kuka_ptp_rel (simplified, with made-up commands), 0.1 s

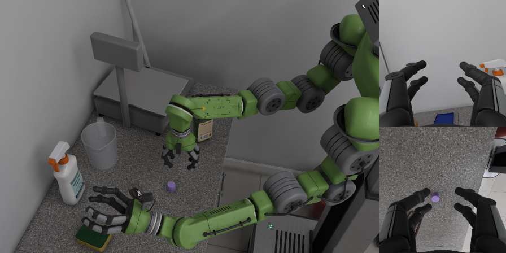R joints -37 47 47 14 128 138 -20, 557 155 109, 0 -1 -100, -100 -8 0, 48, tips 18 -32 146, 18 32 146, -18 32 146, -18 -32 146. L joints 33 -1 90 1 140 -39 -45, 712 481 287, 93 10 35, 22 -92 -32, 65, tips 18 41 147, 18 -40 147, -18 -40 147, -18 40 147. Torso joints 696. Camera 368 967 1178, 13 -67 -73, -98 -22 2

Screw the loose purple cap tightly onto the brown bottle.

R: PTP_REL {A1 -0.38, A2 1.38, A3 -1.33, A4 -1.36, A5 1.76, A6 -2.43, A7 -7.96}
R: GRIP(48.1)
L: PTP_REL {A1 1.18, A2 0.88, A3 -1.44, A4 -0.12, A5 -2.23, A6 -7.09, A7 7.44}
L: GRIP(65.6)
